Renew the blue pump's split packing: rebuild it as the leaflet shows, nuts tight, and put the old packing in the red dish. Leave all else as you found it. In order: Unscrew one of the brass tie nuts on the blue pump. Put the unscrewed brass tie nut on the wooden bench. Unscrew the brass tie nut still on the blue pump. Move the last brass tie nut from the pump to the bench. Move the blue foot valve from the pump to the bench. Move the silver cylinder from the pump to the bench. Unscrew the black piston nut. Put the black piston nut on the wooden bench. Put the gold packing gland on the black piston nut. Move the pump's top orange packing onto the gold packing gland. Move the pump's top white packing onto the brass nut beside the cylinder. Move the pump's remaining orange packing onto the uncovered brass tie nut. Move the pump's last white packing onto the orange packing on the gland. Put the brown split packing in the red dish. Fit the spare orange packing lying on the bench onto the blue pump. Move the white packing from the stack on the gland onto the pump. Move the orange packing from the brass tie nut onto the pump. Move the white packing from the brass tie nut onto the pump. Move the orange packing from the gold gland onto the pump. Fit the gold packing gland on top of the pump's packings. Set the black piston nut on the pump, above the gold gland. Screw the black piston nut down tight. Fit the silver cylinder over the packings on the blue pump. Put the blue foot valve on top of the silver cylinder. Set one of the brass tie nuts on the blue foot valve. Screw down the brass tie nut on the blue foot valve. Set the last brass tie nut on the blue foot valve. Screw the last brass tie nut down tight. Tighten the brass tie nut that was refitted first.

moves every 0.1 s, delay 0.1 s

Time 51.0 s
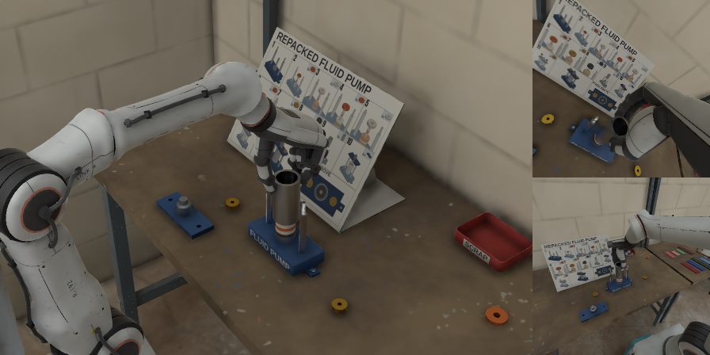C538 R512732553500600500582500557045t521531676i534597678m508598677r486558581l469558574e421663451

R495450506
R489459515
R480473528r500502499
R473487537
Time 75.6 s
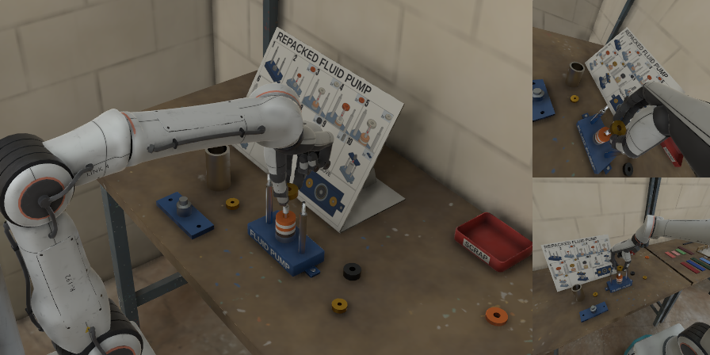C538 R513737552501600503535497594030t521537677i534586678m509589677r486558585l470557577e422662457

R542491474499502501500r499501497l500501497
R542506474
R534526479500502500500r500502498
R527540483500502499500
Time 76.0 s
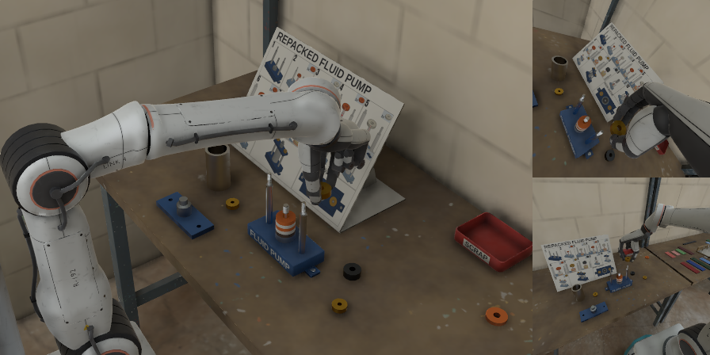C538 R529732541500600503538497593029t521537676i534587678m509590677r486558581l469559573e429661463

R522546486499502499500
R518546488499502499500
R515547490500502499500
R512543492500502499500
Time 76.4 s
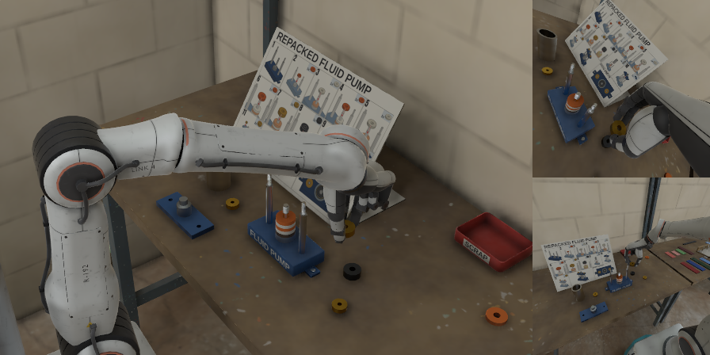C538 R540751535500600502540498592029t521537676i534587678m509590677r486560580l469559573e438661466

R507537495500502499500
R503528497
R500519499
R499511500
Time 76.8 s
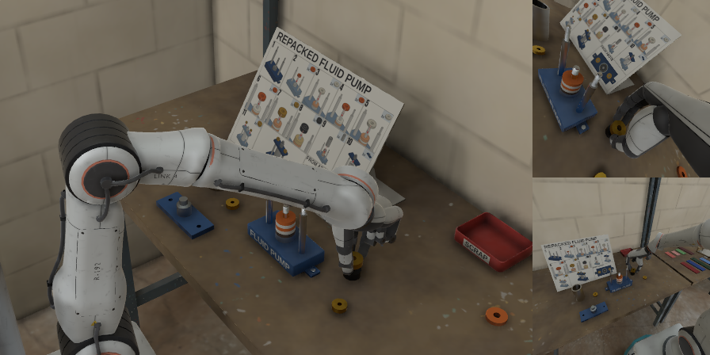C538 R544768532501600502542498591029t521537676i534587678m509590677r486560580l469559573e445662469

R499504500
hold
hold
hold
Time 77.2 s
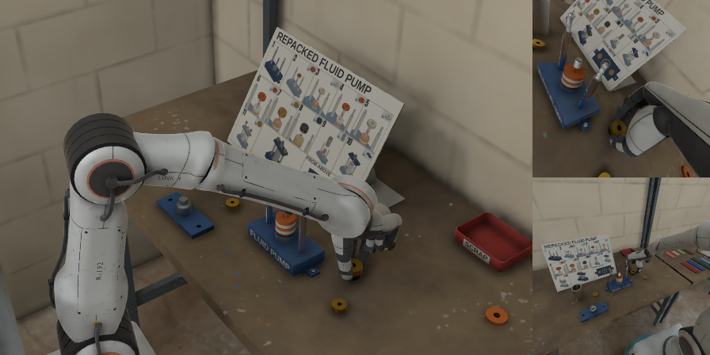C538 R544771532501600502542497591029t521537676i534587678m509590677r486560580l469559573e446662469

hold
Rt501509498i499494498m500496499
Rt500502500i500499500m500499500
Rt500499500i500501500m500501500
Rt500499500i500502500m500502500
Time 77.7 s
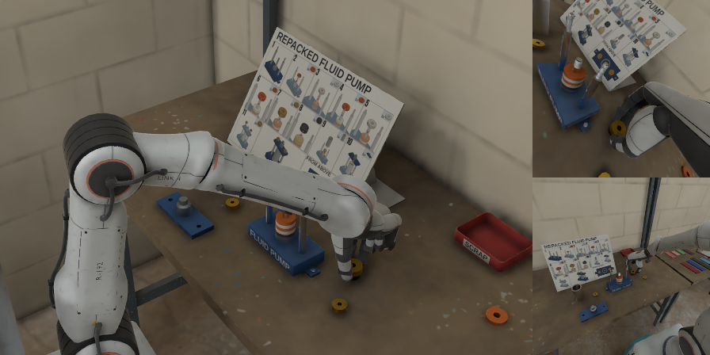C538 R544771532501600502542497591031t521536677i534587679m509590678r486560580l469559573e446662469

Rt500499500i500502500m500502500
Rt500498500i500503500m500503500
Rt500494500i500510500m500507500r500499502l500499502
Rt501492500i500514500m500511500r500499505l501496504
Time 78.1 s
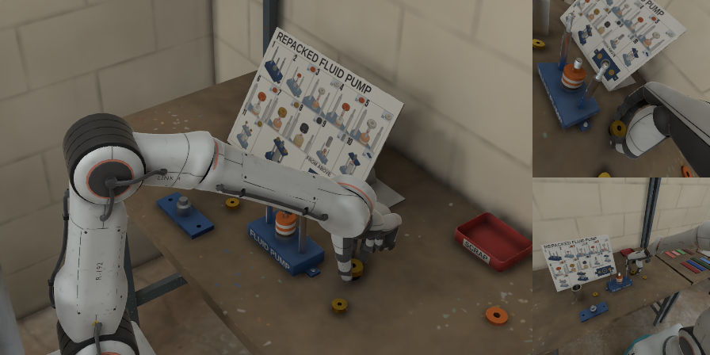C538 R544771532501600502542497591037t520534677i534591679m509594678r486560580l469559573e446662469

Rt501495500r500499505l501498507
Rt501499500r500498509l500499504
Rt500501500i499501499r500499507l500500503
Rr500499506l500500502
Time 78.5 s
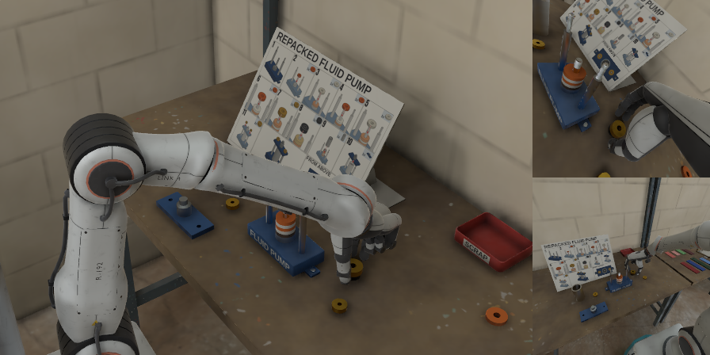C538 R544771532501600502542497591054t521528677i534604679m509603678r486558587l469556579e446662469

Rl501500502
Rr500500502l501500502
Rl500500502
Rl500500503
R499494499
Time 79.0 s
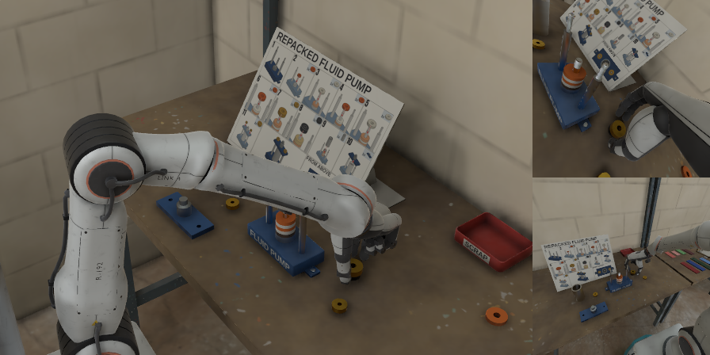C538 R544771532501600502542497591053t521529677i533603678m509604678r486557593l470556582e446662469

R499483500
R496470502500499500500
R490459505
R485453508500498500500
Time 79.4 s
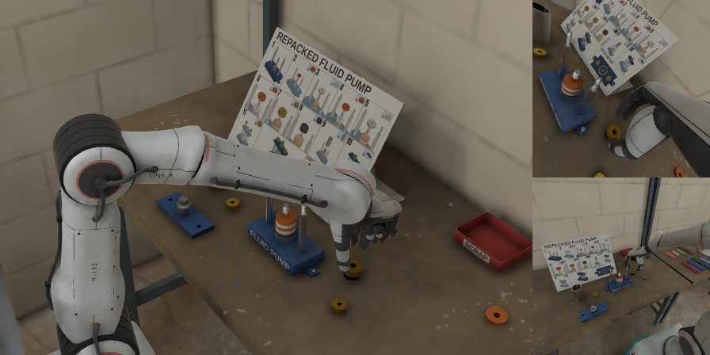C538 R543762533501600502542497591053t521529677i533603678m509604678r486557594l469556584e443661468

R481452511
R477454513500498501500
R474455515500498501500
R470461518500498501500
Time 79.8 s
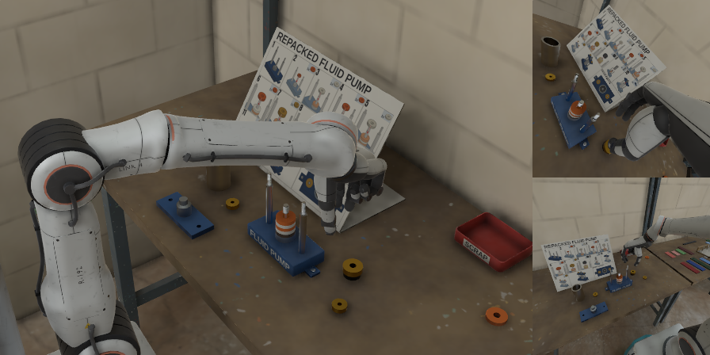C538 R534741538502600503539497592053t521529677i533603678m509604678r486557594l469556584e432661464

R463473522500497501500
R460489524
R462508523500498501500
R469525518
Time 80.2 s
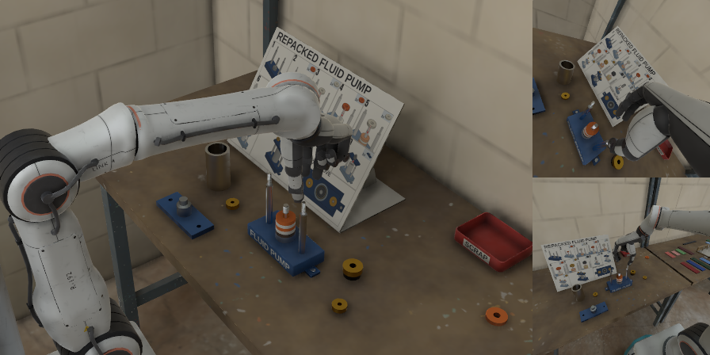C538 R518732549502600502537498593053t521529677i533603678m509604678r486557594l469556584e424662459

R483539509501498501500
R495543502
R500539499
R501529499
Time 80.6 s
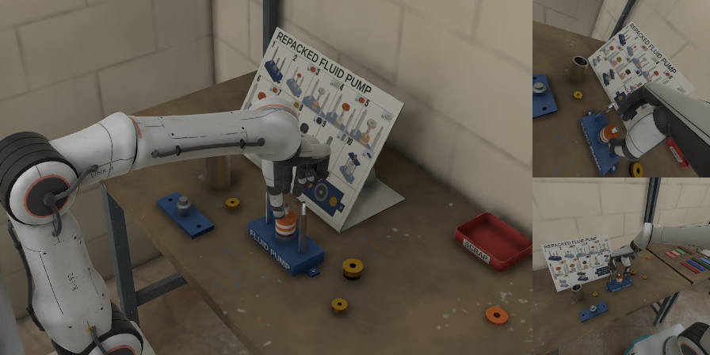C538 R512749553501600502534498594053t521529677i533603678m509604678r486557594l469556584e424662458

R501519499
R501511499
R500505499
hold
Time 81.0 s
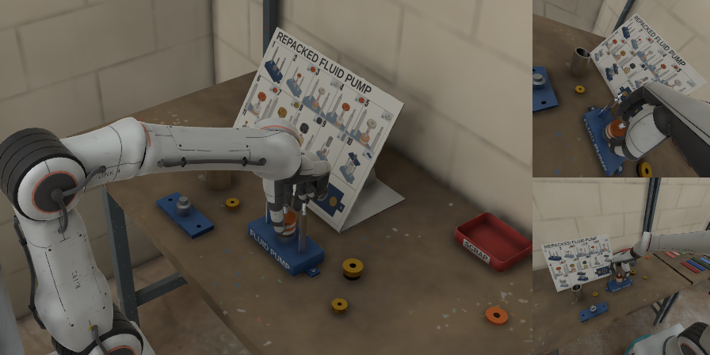C538 R512757553500600502534498594053t521529677i533603678m509604678r486557594l469556584e426661460

R500500499
R500500499
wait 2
Rt500505500i500497500m500496500
Ri500496500m500495500
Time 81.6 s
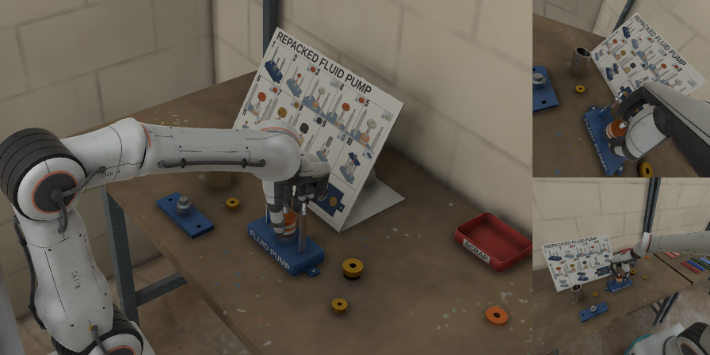C538 R512757553501600503534497594053t521529677i533603678m509604678r486557594l469556584e426661460

Rt500505500m500495500
Rt500504500i500496500m500495500
Rt500504500i500496500m500495500
Rt500504500i500496500m500495500
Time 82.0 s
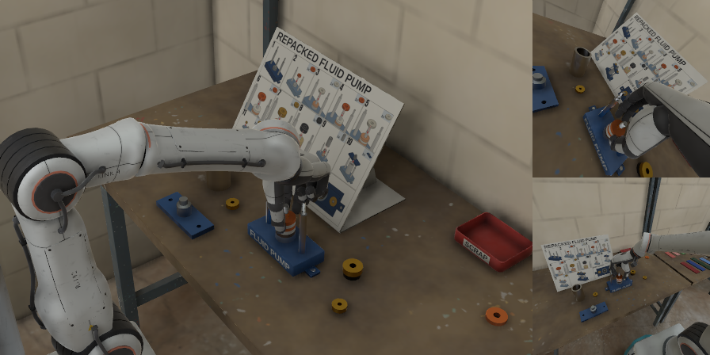C538 R512757553501600503534497594042t521535677i533599678m509597678r486557594l469556584e426661460

Rt500505500i500496500m500495500
Rt499500500i500496500m500495500
Rt500499500i500496501m500500499
Ri500496500m500501499
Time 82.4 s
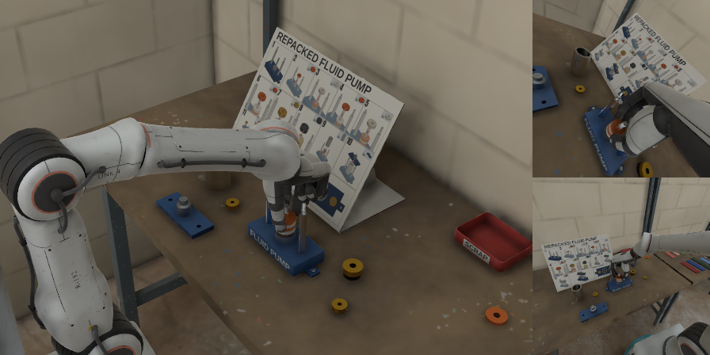C538 R512757553501600503534497594034t522538677i533593678m509592678r486557594l469556584e426661460

Ri500495500m500501500
Rt500503499i500499499
Rt500507499i500498500m500498500r500500499l501500499
Rt500508498i500498499m500498499r500500496l501500496
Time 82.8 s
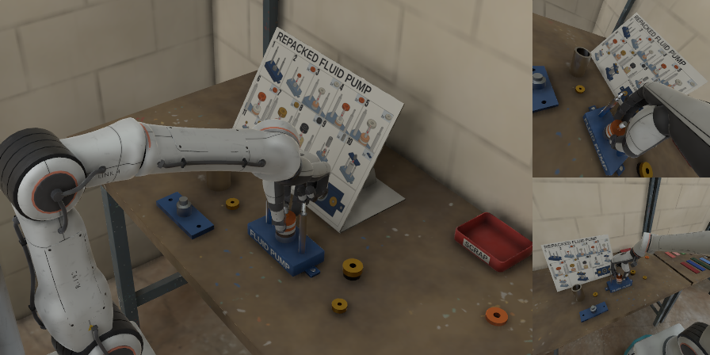C538 R512757553501600503534497594034t521536677i534590678m509593678r486557594l469556584e426661460

R500495499t501506499i500496499
R500482499t501507499i499495499m500497499r500500496l501501496
R500468499i499495499m500496499r500500496l501501497
R500457499t501508499r500500496l500501497
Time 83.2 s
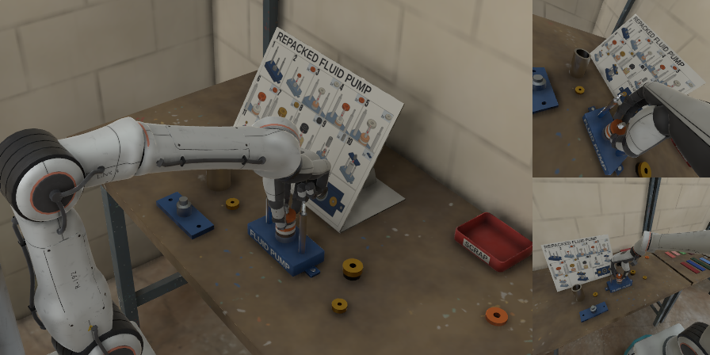C538 R512754553501600503534497594032t521539677i534590678m509592678r486557589l470556580e425661459

R505454496500501500500t501510498i499495499r500501496l500501497
R516459490t501511497i499494498r499501496l500501497
R528469483499502500500t501512497i499493498m499495498r499501496l500501497
R539486476r499501497l500501497
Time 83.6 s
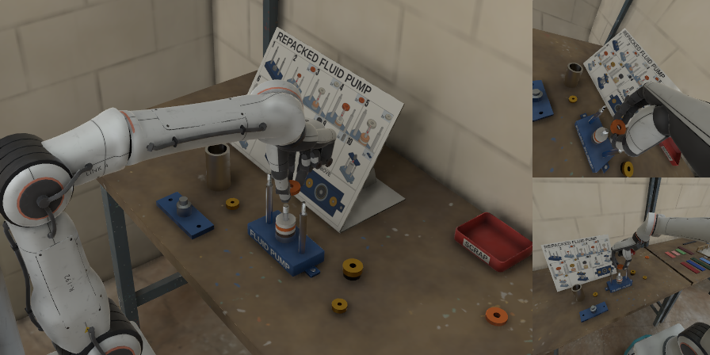C538 R515735551501600503535497593031t521539677i534590678m509592678r486558584l470558576e422662458

R542503474500502500500m500495498r500502497
R538521477500502500500
R532534480499502500500
R526543483499502500500r499502499
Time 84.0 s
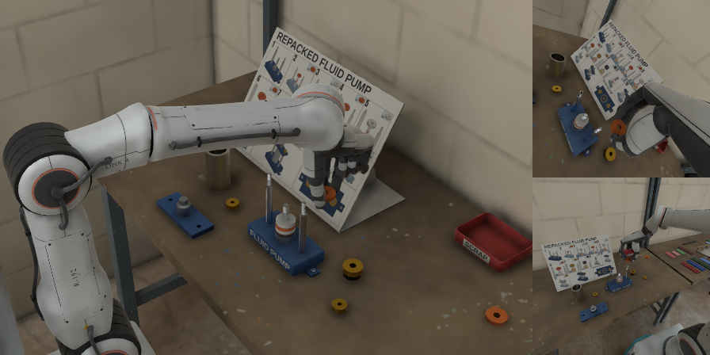C538 R531735540501600503538497592030t521539677i534590678m509592677r486559580l469559573e429661463

R521545487500502499500
R518546489500502499500
R514544491500502499500
R508537494500502499500
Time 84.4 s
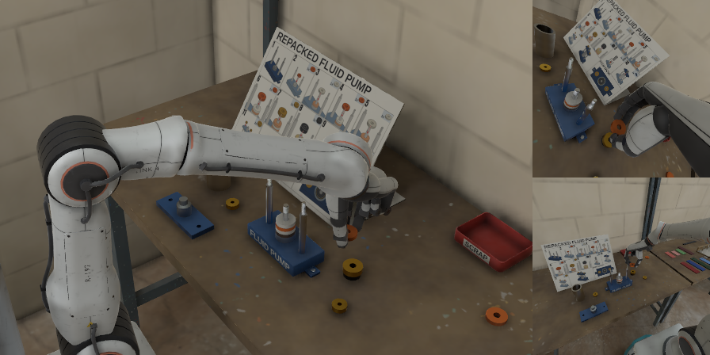C538 R540752535501600503540497592030t521539677i534590678m509592677r485561580l469559573e439661467

R504528496
R501519498
R500511499t501510498i499494498m500496499
R499505499t501508498m500497499
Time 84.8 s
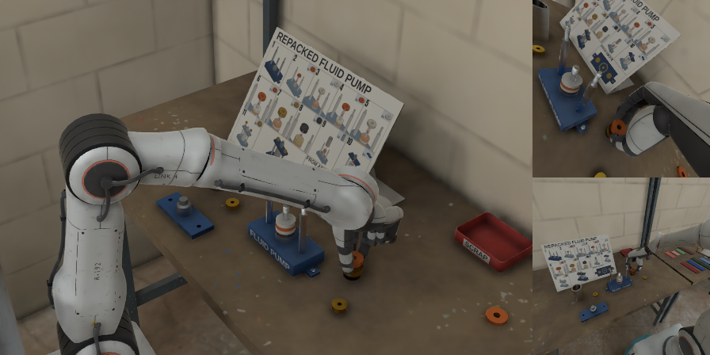C538 R544766532501600502542498591030t521539677i534590678m509592677r485561580l469559573e445662469

Ri499495499
hold
hold
hold
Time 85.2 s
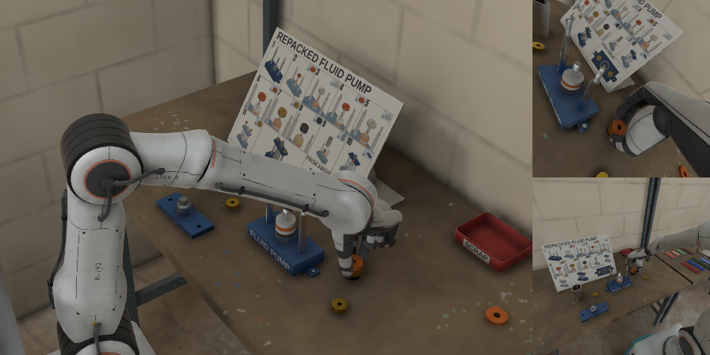C538 R544769532501600502542497591031t521539676i534590678m509592678r485561580l469559573e445662469

Rt501505499i500497499m500498499
Rt500501500i500499500m500499500
Rt500499500i500501500m500501500
Rt500499500i500502500m500502500
Rt500498500i500502500m500503500
